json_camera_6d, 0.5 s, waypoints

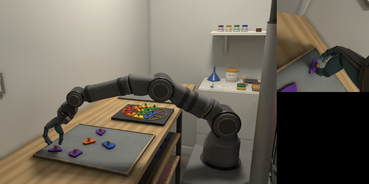R -331 198 1012, 2 96 28, -98 -3 19, 30, tips 13 18 104, 20 61 105, 5 61 105. Base. Camera 512, -2 -96 -28
{"arm": {"position": [-0.331, 0.198, 1.012], "rotation": [-0.190, 0.281, -0.941, -0.982, -0.033, 0.188], "gripper": 0.030, "thumb": [0.013, 0.018, 0.104], "index": [0.020, 0.061, 0.105], "middle": [0.005, 0.061, 0.105]}, "base": [0.000, 0.000, 0.000]}

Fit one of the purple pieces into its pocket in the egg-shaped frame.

{"arm": {"position": [-0.329, 0.212, 1.016], "rotation": [-0.189, 0.282, -0.941, -0.982, -0.033, 0.188], "gripper": 0.014, "thumb": [0.013, 0.025, 0.104], "index": [0.020, 0.052, 0.105], "middle": [0.005, 0.051, 0.105]}, "base": [0.000, 0.000, 0.000]}
